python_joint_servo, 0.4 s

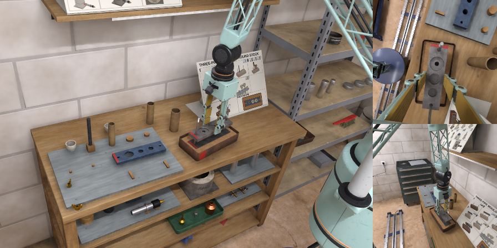R joints -23 44 125 0 11 -76, 600 243 105, 0 0 -100, 99 17 0, 57. Torso joints 235. Camera -273 1015 947, 65 -47 -59, -51 -85 11
arm.servo_j([-0.404, 0.773, 2.179, -0.001, 0.188, -1.334])
arm.gripper.move(0.057)
torso.move(0.235)

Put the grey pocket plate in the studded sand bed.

arm.servo_j([-0.405, 0.823, 2.175, -0.012, 0.140, -1.322])
arm.gripper.move(0.048)
